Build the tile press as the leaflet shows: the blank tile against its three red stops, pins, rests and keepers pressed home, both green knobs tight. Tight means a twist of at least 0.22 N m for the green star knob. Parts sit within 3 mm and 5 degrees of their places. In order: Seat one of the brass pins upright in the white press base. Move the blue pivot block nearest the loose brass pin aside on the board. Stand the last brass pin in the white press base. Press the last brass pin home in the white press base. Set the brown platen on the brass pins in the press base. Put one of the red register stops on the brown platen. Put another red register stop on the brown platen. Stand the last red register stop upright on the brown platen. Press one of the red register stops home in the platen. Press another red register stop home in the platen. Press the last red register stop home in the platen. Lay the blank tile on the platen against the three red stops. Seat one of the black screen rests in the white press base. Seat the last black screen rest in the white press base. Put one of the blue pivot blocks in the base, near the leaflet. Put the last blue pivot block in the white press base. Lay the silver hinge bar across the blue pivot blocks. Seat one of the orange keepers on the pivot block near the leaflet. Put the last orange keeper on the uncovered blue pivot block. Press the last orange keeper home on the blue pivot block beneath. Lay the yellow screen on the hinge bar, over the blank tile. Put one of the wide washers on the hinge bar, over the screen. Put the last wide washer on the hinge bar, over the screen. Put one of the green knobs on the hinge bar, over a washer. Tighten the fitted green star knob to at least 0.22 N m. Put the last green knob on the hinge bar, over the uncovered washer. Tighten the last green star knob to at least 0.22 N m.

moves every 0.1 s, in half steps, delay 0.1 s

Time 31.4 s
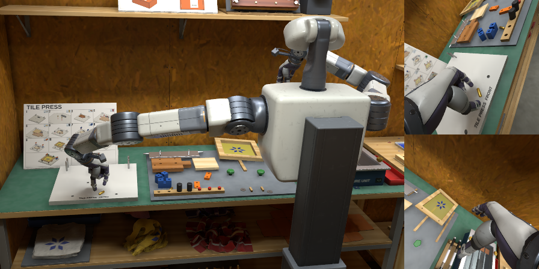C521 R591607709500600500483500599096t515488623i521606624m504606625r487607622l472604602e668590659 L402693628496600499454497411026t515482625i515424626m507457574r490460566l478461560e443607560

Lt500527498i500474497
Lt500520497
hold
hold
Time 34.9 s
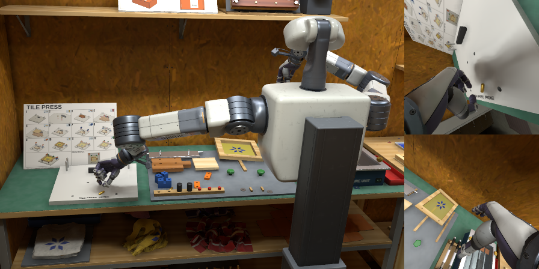C521 R591607709500600500483500599096t515488623i521606624m504606625r487607622l472604602e668590659 L403695629453570446566487426009t518471606i518436608m507457573r490460565l479461559e444611565

L499506503492466524500
L499504503492466524500
L499504503493472522500
L499502503495478516500
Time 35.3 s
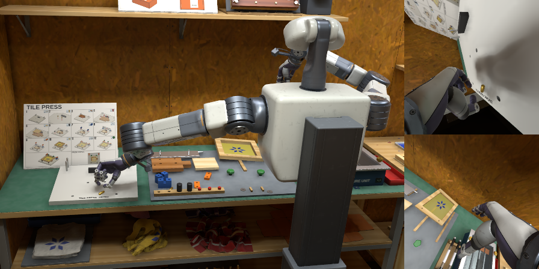C521 R591607709500600500483500599096t515488623i521606624m504606625r487607622l472604602e668590659 L402695629457560432582496443010t517471606i518435608m507457574r490460566l479461560e447620575

L501502502497488511500
L500500500498494505500
hold
hold
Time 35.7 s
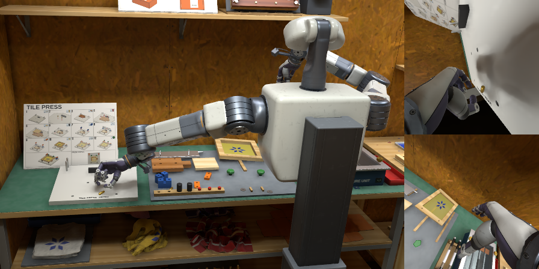C521 R591607709500600500483500599096t515488623i521606624m504606625r487607622l472604602e668590659 L403695629459556428587500450010t517471606i518435608m507457574r490460566l479461560e450624580

hold
L501504502
L501514502
L501524502
L500528500
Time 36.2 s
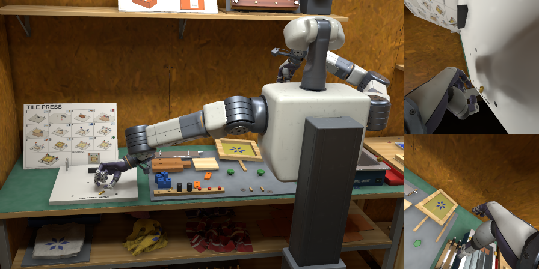C521 R591607709500600500483500599096t515488623i521606624m504606625r487607622l472604602e668590659 L403697629459556428587500450010t517471606i518435608m507457574r490460566l479461560e450625581

L500526500
L500524500
L502520499502502499500
L500512500
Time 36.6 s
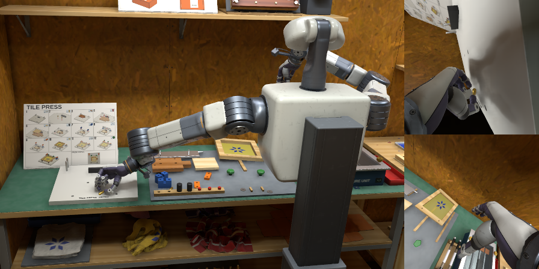C521 R591607709500600500483500599096t515488623i521606624m504606625r487607622l472604602e668590659 L403702629459556428587500450010t517471606i518435608m507457574r490460566l479461560e452628582

hold
L500502500
Lt500495500i500505500
hold
Li501505500
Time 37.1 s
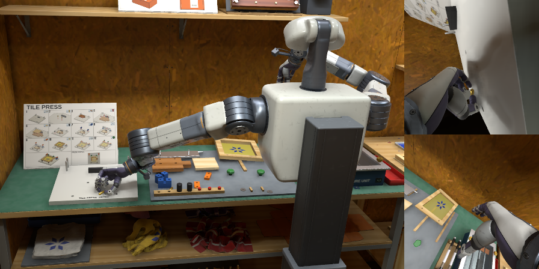C521 R591607709500600500483500599096t515488623i521606624m504606625r487607622l472604602e668590659 L403703629458556429586500449009t517471606i518436608m507457574r490460566l479461560e452628582

Lt501498500i501505500
Li501505500
Lt500498500i500506500
Lt500497500i500506500
